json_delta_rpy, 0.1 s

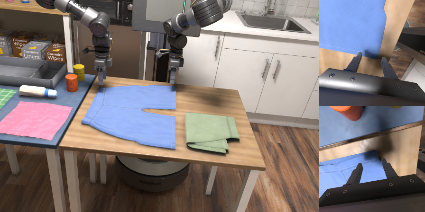R 342 -283 65, 0 0 -100, -100 0 0, 55. L 251 60 65, 0 0 -100, -100 0 0, 56. Base. Camera 1595 10 723, -85 0 -53, -6 99 9

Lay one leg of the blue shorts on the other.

{"right": {"position": {"x": -0.7, "y": -0.5, "z": -3.2}}, "left": {"position": {"x": -1.3, "y": -0.5, "z": -3.1}, "grip": 0.48}}
